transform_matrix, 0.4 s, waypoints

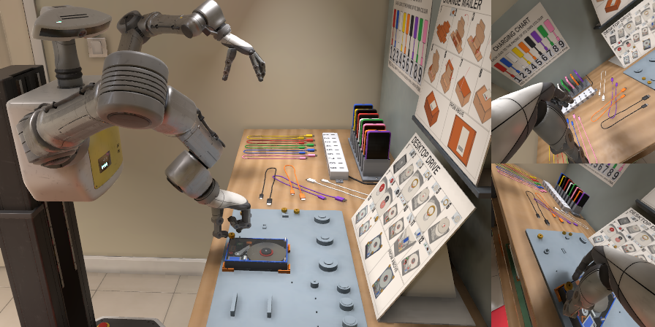R 469 -129 54, 3 2 -100, 83 56 4, 11, tips 16 31 122, 18 70 124, 7 47 80, -11 44 71. L 451 419 336, 0 0 -100, -100 0 0, 104, tips 9 10 133, 25 -112 135, 6 -113 135, -11 -113 131. Base. Camera 605 -1133 662, -9 92 -38, 100 9 -2
right matrix: -0.564 0.825 0.033 0.469 0.826 0.564 0.019 -0.129 -0.003 0.038 -0.999 0.054; gripper: 0.011; thumb: 0.016 0.031 0.122; index: 0.018 0.070 0.124; middle: 0.007 0.047 0.080; ring: -0.011 0.044 0.071
left matrix: 0.000 -1.000 0.003 0.451 -1.000 0.000 -0.002 0.419 0.002 -0.003 -1.000 0.336; gripper: 0.104; thumb: 0.009 0.010 0.133; index: 0.025 -0.112 0.135; middle: 0.006 -0.113 0.135; ring: -0.011 -0.113 0.131
base: 0.000 0.000 0.000

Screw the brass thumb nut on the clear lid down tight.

right matrix: -0.571 0.820 0.034 0.469 0.821 0.571 0.018 -0.128 -0.005 0.038 -0.999 0.051; thumb: 0.017 0.031 0.122; index: 0.017 0.070 0.123
left matrix: 0.001 -1.000 0.004 0.451 -1.000 -0.001 -0.001 0.419 0.001 -0.004 -1.000 0.335
